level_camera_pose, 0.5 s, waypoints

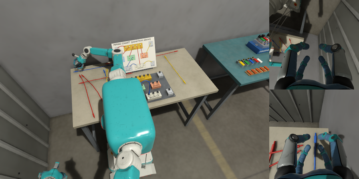R -554 999 1066, -66 72 -22, 26 49 83, 33, tips 0 -23 123, 23 0 122, 0 23 123, -23 0 123. L -355 765 115, -32 85 42, -19 37 -91, 40, tips 0 26 123, 26 0 123, 0 -27 123, -27 0 123. Base. Camera 1075, 1 79 62, 100 -1 0
R362750516434572478526549583033t500500500i500500500m500500500r500500500 L411691279468585542481537409040t500500500i500500500m500500500r500500500 B500500500

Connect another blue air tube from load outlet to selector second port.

R357765516434572479529550582034t500499500i501500501m500501501r499500501 L411691279468585542481537409039m500501500
